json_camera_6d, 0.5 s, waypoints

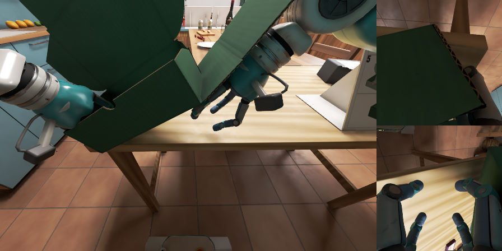R 40 -31 277, -57 55 60, -55 -81 21, 67, tips 0 -40 123, 40 0 123, 0 41 123, -40 0 123. L -196 -5 304, 17 34 92, -64 75 -16, 9, tips 0 14 122, 13 0 121, 0 -8 121, -18 0 125. Base. Head 0 43. Camera 1013, 0 -73 -68
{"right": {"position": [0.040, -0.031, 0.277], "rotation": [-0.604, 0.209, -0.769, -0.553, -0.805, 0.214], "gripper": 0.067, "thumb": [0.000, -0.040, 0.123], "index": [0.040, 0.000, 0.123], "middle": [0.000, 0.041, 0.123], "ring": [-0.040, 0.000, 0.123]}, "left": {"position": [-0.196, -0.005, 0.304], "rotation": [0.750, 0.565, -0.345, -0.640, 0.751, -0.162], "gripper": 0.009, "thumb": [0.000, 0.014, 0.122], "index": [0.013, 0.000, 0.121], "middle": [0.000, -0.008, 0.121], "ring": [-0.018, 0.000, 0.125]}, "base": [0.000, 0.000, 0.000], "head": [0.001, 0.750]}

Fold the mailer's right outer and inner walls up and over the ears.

{"right": {"position": [0.050, -0.041, 0.259], "rotation": [-0.391, 0.091, -0.916, -0.403, -0.912, 0.082], "gripper": 0.071, "thumb": [0.000, -0.040, 0.123], "index": [0.045, 0.000, 0.123], "middle": [0.000, 0.044, 0.122], "ring": [-0.040, 0.000, 0.123]}, "left": {"position": [-0.195, 0.002, 0.310], "rotation": [0.707, 0.646, -0.286, -0.705, 0.672, -0.226], "gripper": 0.000, "thumb": [0.000, -0.008, 0.107], "index": [-0.017, 0.000, 0.100], "middle": [0.000, 0.020, 0.098], "ring": [0.019, 0.000, 0.097]}, "base": [0.000, 0.000, 0.000], "head": [0.000, 0.749]}
